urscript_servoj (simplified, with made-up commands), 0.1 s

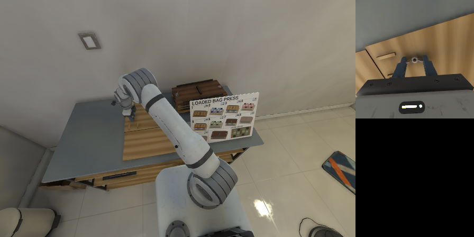R joints -34 58 76 0 46 -45, 599 366 27, 0 0 -100, 98 -18 0, 39. Torso joints 482. Base. Head -10 53. Camera -4 137 755, 59 -11 -80, -18 -98 0
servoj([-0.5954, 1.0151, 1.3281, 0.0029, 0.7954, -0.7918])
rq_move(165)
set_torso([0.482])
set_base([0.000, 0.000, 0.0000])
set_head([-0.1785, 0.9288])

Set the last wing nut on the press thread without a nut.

servoj([-0.5954, 1.0066, 1.3297, 0.0029, 0.8034, -0.7919])
rq_move(186)
